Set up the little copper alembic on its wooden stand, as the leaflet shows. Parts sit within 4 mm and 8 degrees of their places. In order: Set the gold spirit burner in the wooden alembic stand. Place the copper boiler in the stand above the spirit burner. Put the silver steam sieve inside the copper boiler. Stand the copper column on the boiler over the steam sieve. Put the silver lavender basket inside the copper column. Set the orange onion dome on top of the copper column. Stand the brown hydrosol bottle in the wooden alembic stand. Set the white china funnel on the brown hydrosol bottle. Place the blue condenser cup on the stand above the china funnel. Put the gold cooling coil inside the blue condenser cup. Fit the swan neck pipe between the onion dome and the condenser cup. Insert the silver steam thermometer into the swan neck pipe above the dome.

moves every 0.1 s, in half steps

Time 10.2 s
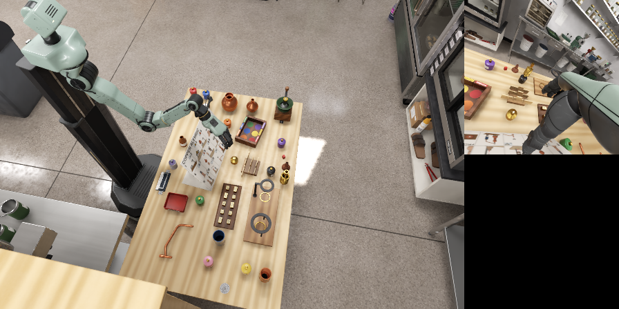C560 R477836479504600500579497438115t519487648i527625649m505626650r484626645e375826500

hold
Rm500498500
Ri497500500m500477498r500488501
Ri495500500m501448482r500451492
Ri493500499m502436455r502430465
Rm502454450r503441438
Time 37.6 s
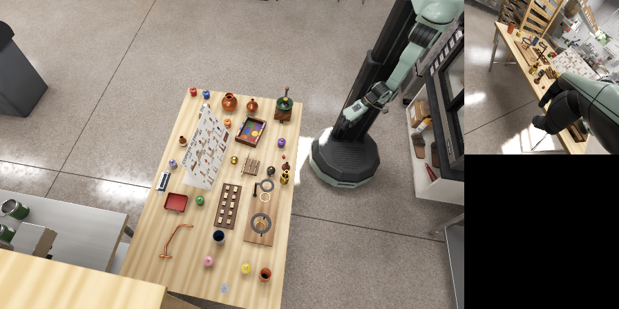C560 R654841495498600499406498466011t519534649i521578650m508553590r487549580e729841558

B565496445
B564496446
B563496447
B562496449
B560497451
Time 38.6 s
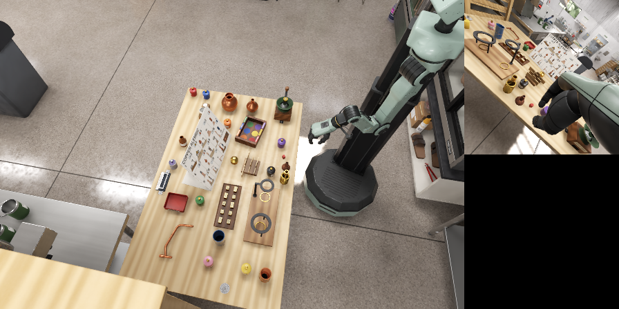C560 R606842470498600500400498506011t519534649i521578650m508553590r487549580e699841499

B547498462
B545498464
B542499467
B539499470
B536499471
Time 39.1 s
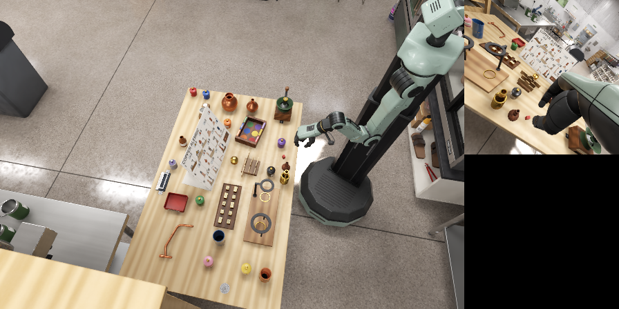C560 R587842467498600500402498520011t519534649i521578650m508553590r487549580e683841481

B533499474
B530499478
B526500481
B523500483
R502498499 B519500484
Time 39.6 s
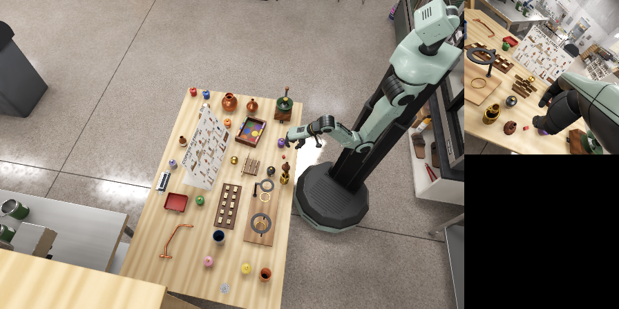C560 R575842465498600501404498529011t519534649i521578650m508553590r487549580e671841471

B516500487
B512500490
B508500492
B504500494
B503500496
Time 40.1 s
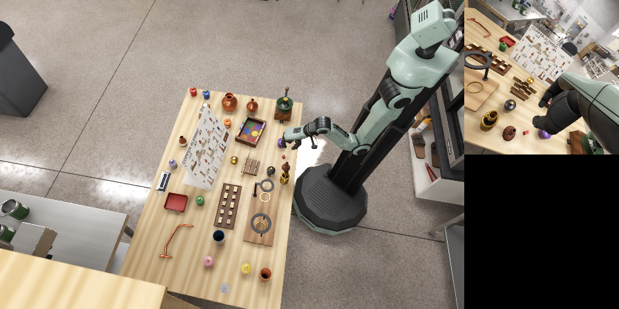C560 R571841465498600501405498531011t519534649i521578650m508553590r487549580e666841467

B507500494
B515500490
R497502497 B525500487
B534500484
B541499481
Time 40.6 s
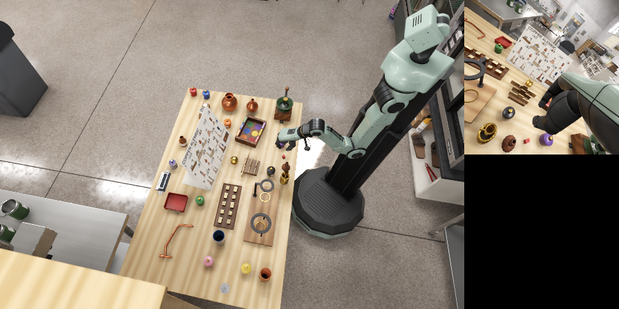C560 R561841462498600500407498536011t519534649i521578650m508553590r487549580e658841461

B547499477
B552499475
B556499471
B559499469
B560498468
